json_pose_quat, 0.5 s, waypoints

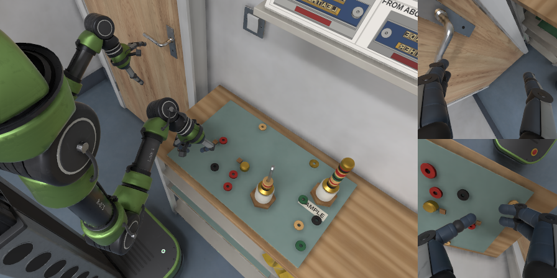R 427 -140 903, 11 1 -99, -48 88 -4, 35, tips 0 -26 129, 12 26 131, -12 26 131. L 530 258 997, 64 10 -76, -61 -53 -59, 126, tips 0 75 145, 12 -74 147, -12 -74 147. Base. Camera 80 -552 1775, 39 39 -83, 68 -73 -2
{"right": {"position": [0.427, -0.140, 0.903], "rotation": [0.052, -0.247, 0.968, -0.009], "gripper": 0.035, "thumb": [0.000, -0.026, 0.129], "index": [0.012, 0.026, 0.131], "middle": [-0.012, 0.026, 0.131]}, "left": {"position": [0.530, 0.258, 0.997], "rotation": [0.208, -0.829, 0.438, -0.279], "gripper": 0.126, "thumb": [0.000, 0.075, 0.145], "index": [0.012, -0.074, 0.147], "middle": [-0.012, -0.074, 0.147]}, "base": [0.000, 0.000, 0.000]}

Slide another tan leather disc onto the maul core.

{"right": {"position": [0.428, -0.059, 0.861], "rotation": [0.006, -0.254, 0.967, -0.023], "gripper": 0.036}, "left": {"position": [0.530, 0.259, 0.997]}}
